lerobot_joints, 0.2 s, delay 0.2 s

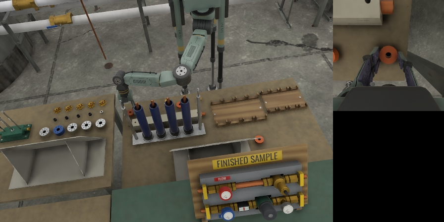R joints 24 77 88 83 -63 -94 -106, 523 -530 711, 24 0 -97, 0 -100 0, 45. Torso joints 620. Base. Camera 1563 -223 2007, -61 -5 -79, 10 99 -13
{"j1.pos": 23.9, "j2.pos": 77.0, "j3.pos": 88.5, "j4.pos": 82.8, "j5.pos": -63.2, "j6.pos": -93.7, "j7.pos": -106.0, "grip.pos": 37, "t1.pos": 620.3, "forward.pos": 0.0, "left.pos": 0.0, "turn_left.pos": 0.0}

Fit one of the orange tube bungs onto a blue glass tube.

{"j1.pos": 22.3, "j2.pos": 83.1, "j3.pos": 84.5, "j4.pos": 84.4, "j5.pos": -68.9, "j6.pos": -98.5, "j7.pos": -102.4, "grip.pos": 30, "t1.pos": 620.6, "forward.pos": 0.0, "left.pos": 0.0, "turn_left.pos": 0.0}
